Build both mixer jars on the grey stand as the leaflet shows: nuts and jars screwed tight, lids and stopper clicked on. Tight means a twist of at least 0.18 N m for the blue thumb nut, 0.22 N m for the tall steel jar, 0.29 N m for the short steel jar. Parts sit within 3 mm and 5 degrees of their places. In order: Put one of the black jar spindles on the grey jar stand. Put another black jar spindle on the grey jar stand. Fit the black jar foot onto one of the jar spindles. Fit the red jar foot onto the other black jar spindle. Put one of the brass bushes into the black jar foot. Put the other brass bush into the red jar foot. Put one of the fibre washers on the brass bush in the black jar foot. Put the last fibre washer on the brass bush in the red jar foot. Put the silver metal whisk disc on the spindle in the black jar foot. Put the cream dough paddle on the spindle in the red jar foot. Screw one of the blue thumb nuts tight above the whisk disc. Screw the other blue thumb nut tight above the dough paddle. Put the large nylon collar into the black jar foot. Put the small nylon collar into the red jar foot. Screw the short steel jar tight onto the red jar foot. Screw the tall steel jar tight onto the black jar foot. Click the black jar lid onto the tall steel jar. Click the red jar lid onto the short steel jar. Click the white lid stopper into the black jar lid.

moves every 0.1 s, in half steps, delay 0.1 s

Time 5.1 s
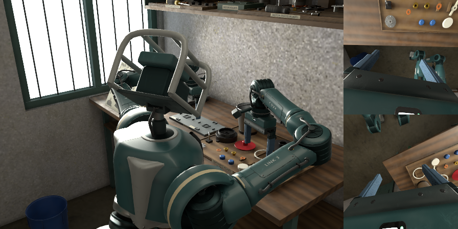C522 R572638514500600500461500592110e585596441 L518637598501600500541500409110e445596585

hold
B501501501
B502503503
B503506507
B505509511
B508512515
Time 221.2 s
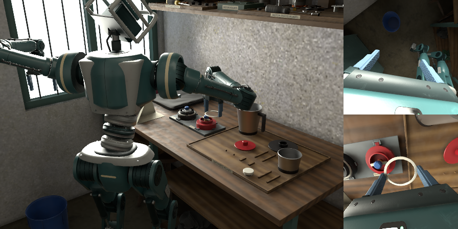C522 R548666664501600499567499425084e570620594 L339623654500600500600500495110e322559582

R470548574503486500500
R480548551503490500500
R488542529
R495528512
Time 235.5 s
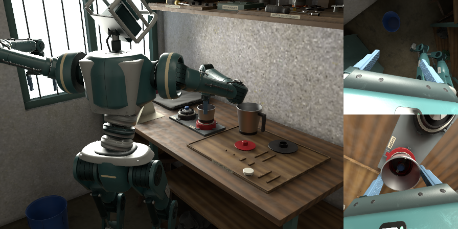C522 R543665677500600499537500593092e567618607 L339623654500600500600500495110e322559582

R500504500500606500500e490520499
R500504500498604499500
R500504500498604499500
R500504500500604500500
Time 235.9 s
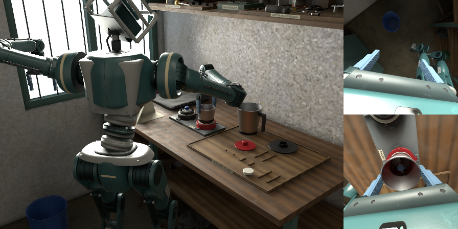C522 R543665677500600499592500539092e565621606 L339623654500600500600500495110e322559582

R500504500500606500500
R500504500498606499500
R500504500498604499500
R501504498498604499500e497506500
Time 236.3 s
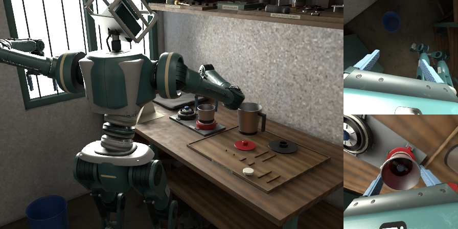C522 R543666677500600500593499463092e563625606 L339623654500600500600500495110e322559582

R501504498498606499500
R500504500498604499500e499502502
R500504500498604499500
R500504500497604500500e499502502
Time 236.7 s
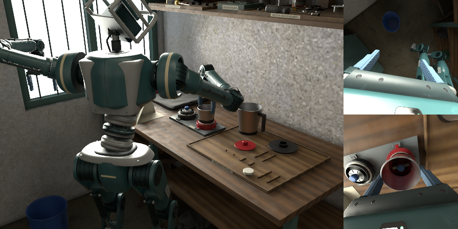C522 R543666677501600500540500408092e563626606 L339623654500600500600500495110e322559582

R500504500497606500500e503494500
R501504498497606500500
R501504498497604500513
R500504500497604500500
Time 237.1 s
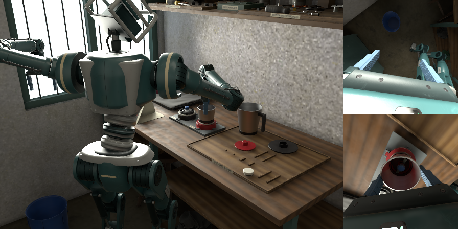C522 R543666677501600500463500407094e562626606 L339623654500600500600500495110e322559582

R500502500500598500500
R500500500500562500500
hold
hold
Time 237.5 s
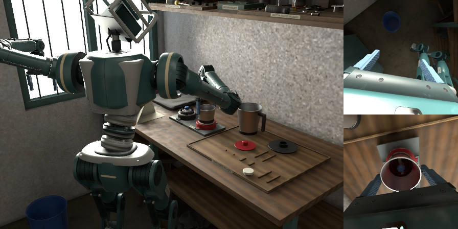C522 R543666677500600499419500442105e561629606 L339623654500600500600500495110e322559582

R500500500500500500500
hold
hold
R500500500500454500500
R500500500500408500500
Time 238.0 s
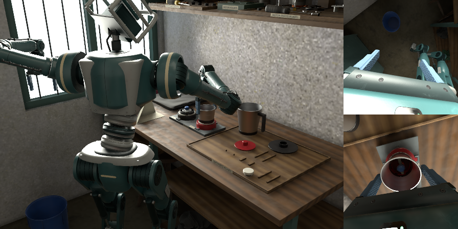C522 R543667677500600499421500439105e561628606 L339623654500600500600500495110e322559582

R500500500500390500500
R500500500500390500500
R500500500500390500500
R499500502502390501500
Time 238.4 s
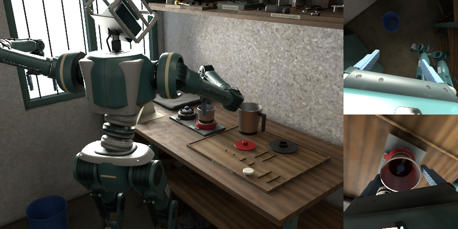C522 R543667677501600499479499402105e563625606 L339623654500600500600500495110e322559582

R500500500502390501500
R500498500500390500500
R500500500500390500500
R500500500500390500500
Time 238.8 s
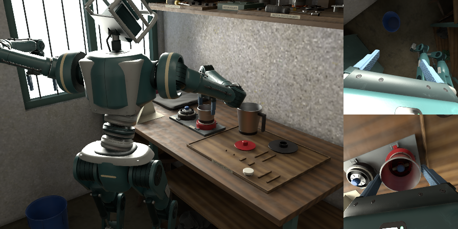C522 R543666677501600499566499425105e566620606 L339623654500600500600500495110e322559582

R501500498500390500500
R500500500499390502500
R500500500499392502500
R500498500502392501500
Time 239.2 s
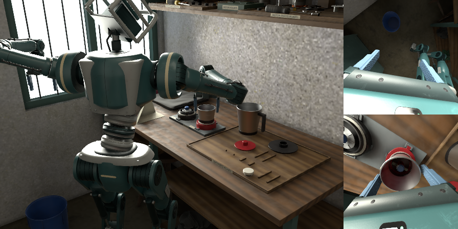C522 R543666677501600499600499497105e567617607 L339623654500600500600500495110e322559582

R498500499502390501500
R500500500500390500500
R500500500500390500500
R500500500502390501500
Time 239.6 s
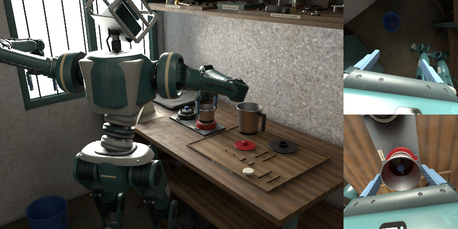C522 R543666677501600499570500571105e568614607 L339623654500600500600500495110e322559582

R500500500500390503500
R500500500500390500500
R500500500500390500500
R500500500500390500500
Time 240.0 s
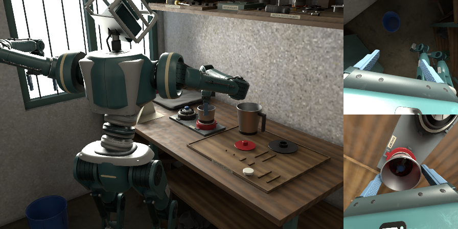C522 R543666677501600500495500600105e569612607 L339623654500600500600500495110e322559582

R500500500500392500500
R500498500500390500500
R500500500500390500500
R500500500499390502500
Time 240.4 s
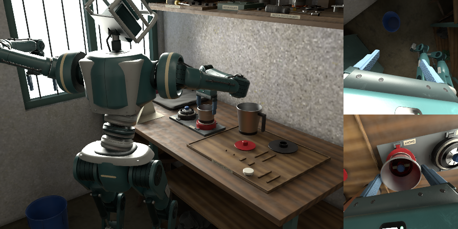C522 R543666677501600499424501565105e570610607 L339623654500600500600500495110e322559582

R500500500499390502500
R500500500502398501500
R500500500502436501500
R500500500500476500500
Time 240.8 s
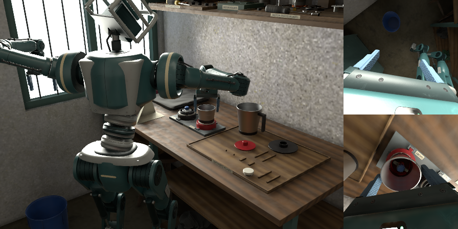C522 R543666677500600499400500494105e570608607 L339623654500600500600500495110e322559582

hold
hold
R500500500500544500483
R500500500500588500500
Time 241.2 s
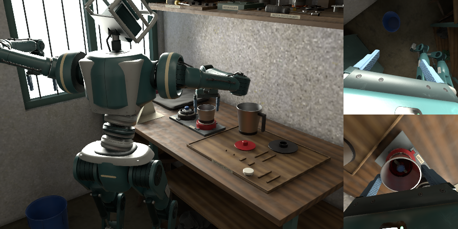C522 R543666677500600499400500494105e570609607 L339623654500600500600500495110e322559582

R500500500498604499500
R500500500498604499500
R500500500498604499500
R500502500498604499500
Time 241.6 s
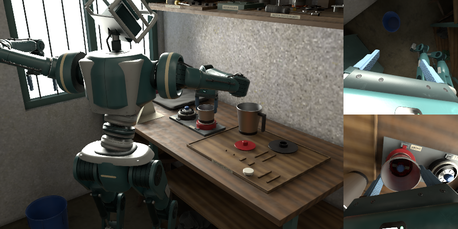C522 R543666677500600499424501565092e569610607 L339623654500600500600500495110e322559582

R501502498500602497500
R501502498500602497500
R501500498498604499500
R501500498497604500500
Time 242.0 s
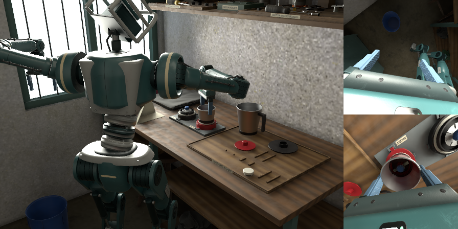C522 R543666677500600500490500600092e569612607 L339623654500600500600500495110e322559582

R501500498497604500500
R501500498498604499500
R500500497498604499500
R498500499497602500500
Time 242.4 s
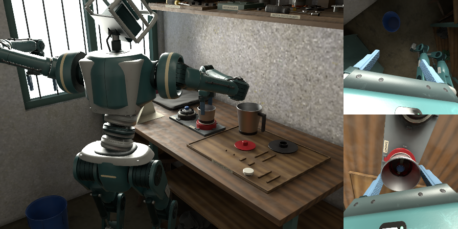C522 R543667677501600500563499578092e568614606 L339623654500600500600500495110e322559582

R498500499497604500500
R500500500499604502500
R500500500500604500500
R500500500500604500500
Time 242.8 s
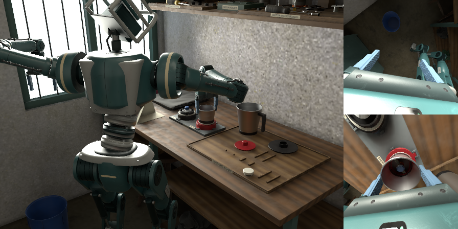C522 R543667677501600499599499512092e567617607 L339623654500600500600500495110e322559582

R500500500500604500500
R500500500500604500500
R500500500500602500500
R500500500500602500500e490520499
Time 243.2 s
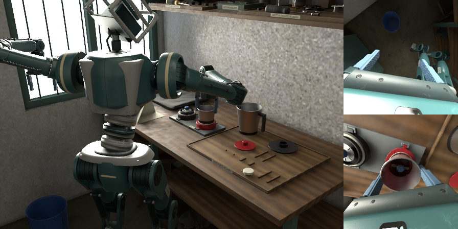C522 R543667677501600499579499439092e566619606 L339623654500600500600500495110e322559582

R500500500500604500500
R500500500500604500500
R500500500500604500500
R500500500498604499500
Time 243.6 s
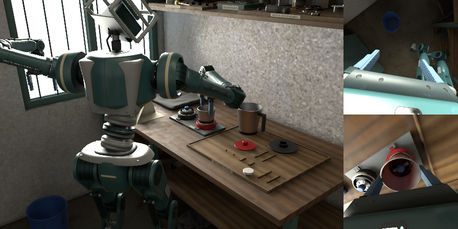C522 R543667677500600499514499401092e564623606 L339623654500600500600500495110e322559582

R500500500498602499500
R500500500500596500500
R500498500500562500500
hold
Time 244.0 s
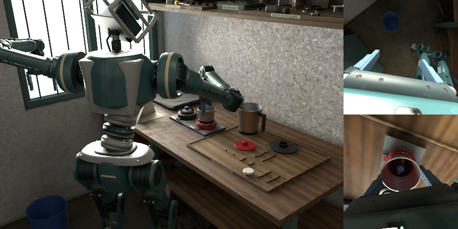C522 R543667677500600499448499415093e562626606 L339623654500600500600500495110e322559582

hold
hold
R500500500501506498512
hold
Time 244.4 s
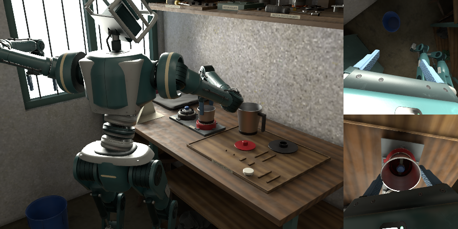C522 R543667677500600499443500418097e562626606 L339623654500600500600500495110e322559582

R500500500500504500500
hold
hold
hold
R500488500
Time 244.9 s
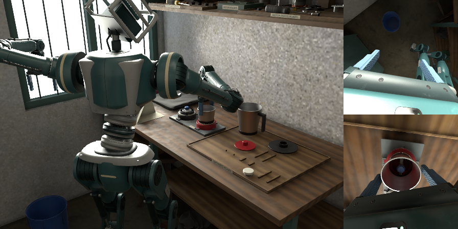C522 R543667677500600499442500419105e562626606 L339623654500600500600500495110e322559582

R500472500500498500500
R500446500500494500500e512470510
R507428498500486500475e526446509
R533430489500470500500e539430491
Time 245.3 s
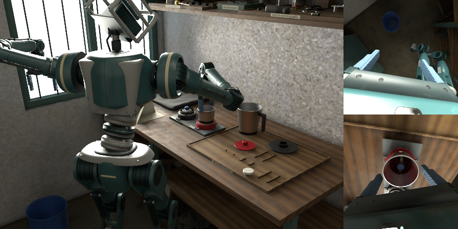C522 R543659677500600500445500417105e565620608 L339623654500600500600500495110e322559582

R563446477500454500500e544426469
R584470471500448500500e539444454
R593488471500448500500e530464449
R594496469499448502500
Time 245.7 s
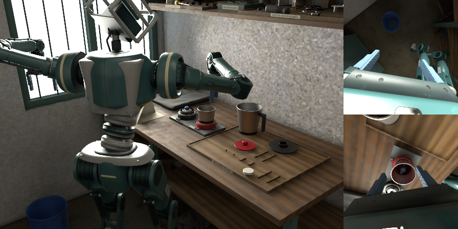C522 R558649672501600499475500403080e573608599 L339623654500600500600500495110e322559582

R597496469500446500500
R597496469500446500500
R597496469500448500500
R593496471500450500500
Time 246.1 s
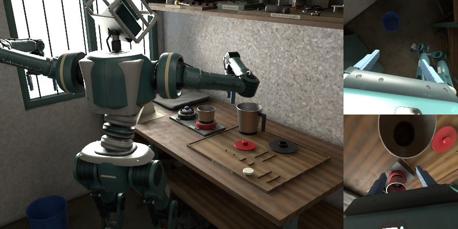C522 R576648666500600499510499400080e576604592 L339623654500600500600500495110e322559582

R586500473501452498500
R565512479501460498500
R541522485501472498500
R518518494500484500500
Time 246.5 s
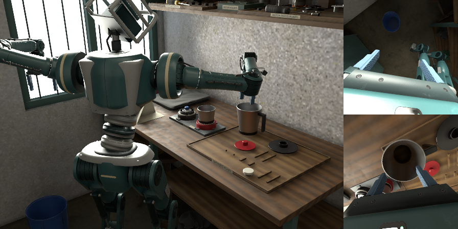C522 R595649659500600499545499411080e578602587 L339623654500600500600500495110e322559582

R507506498
hold
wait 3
R499500502
hold
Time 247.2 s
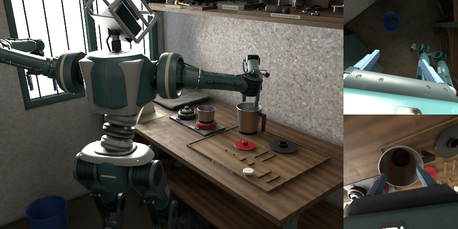C522 R596651659500600499549499413080e578602587 L339623654500600500600500495110e322559582

hold
hold
R500516500
R498532499500498500500
R500536497
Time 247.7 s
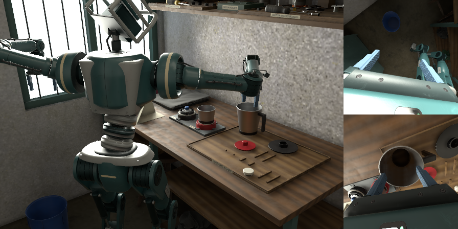C522 R596653659500600499549499413080e577603587 L339623654500600500600500495110e322559582

R500530500500500500526
R500518500
R500508500
hold
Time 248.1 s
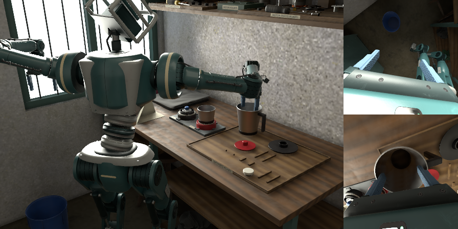C522 R596658659500600499549499413094e577604587 L339623654500600500600500495110e322559582

hold
hold
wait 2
R500488500
R500470500
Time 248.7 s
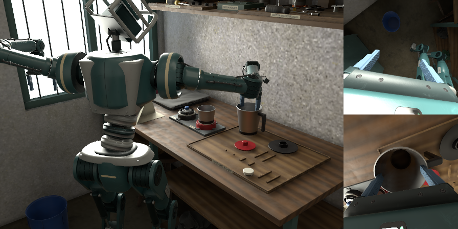C522 R596658659500600499549499413101e577604586 L339623654500600500600500495110e322559582

R500440500
R500418500501496498500
R499410502501480498500
R492416504498462499500
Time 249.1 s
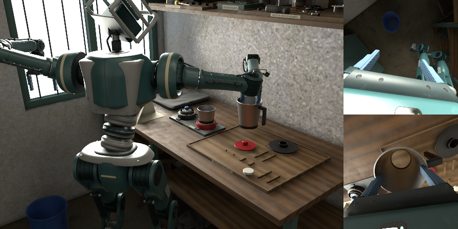C522 R596645659501600500552500414101e578600587 L339623654500600500600500495110e322559582

R476434516498448499500
R461452528500438500500
R450468534500434500500
R444478536500434500500
